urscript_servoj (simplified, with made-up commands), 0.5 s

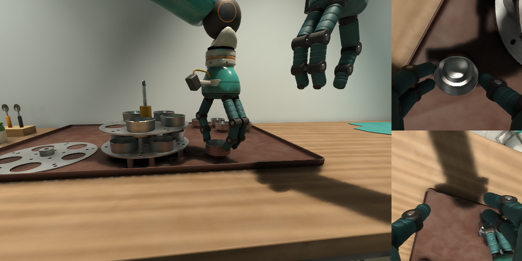R joints 129 42 -77 84 -75 94 106, 518 -5 168, 0 1 -100, -83 56 1, 65, tips 0 -42 145, 12 41 146, -12 40 146. L joints 137 61 -116 99 -67 64 120, 530 172 47, -1 0 -100, 41 91 -1, 54, tips 0 36 145, 12 -35 147, -12 -35 147. Torso joints 375. Base. Head 27 13. Camera 177 43 150, 87 45 -22, 46 -89 0
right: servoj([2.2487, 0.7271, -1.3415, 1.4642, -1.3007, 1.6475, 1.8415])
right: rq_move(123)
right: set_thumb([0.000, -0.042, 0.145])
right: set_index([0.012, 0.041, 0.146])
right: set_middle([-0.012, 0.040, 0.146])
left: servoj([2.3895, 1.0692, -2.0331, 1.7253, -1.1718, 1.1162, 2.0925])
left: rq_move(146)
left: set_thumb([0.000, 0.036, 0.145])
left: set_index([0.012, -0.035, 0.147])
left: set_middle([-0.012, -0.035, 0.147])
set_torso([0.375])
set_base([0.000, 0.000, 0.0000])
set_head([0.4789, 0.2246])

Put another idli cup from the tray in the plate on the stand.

right: rq_move(122)
right: set_thumb([0.000, -0.041, 0.145])
right: set_index([0.012, 0.041, 0.147])
left: servoj([2.3723, 1.0625, -2.0374, 1.7259, -1.1858, 1.0974, 2.0991])
left: rq_move(188)
left: set_thumb([0.000, 0.024, 0.143])
left: set_index([0.012, -0.026, 0.145])
left: set_middle([-0.012, -0.026, 0.145])
set_base([0.000, 0.000, 0.0002])
set_head([0.4775, 0.2230])
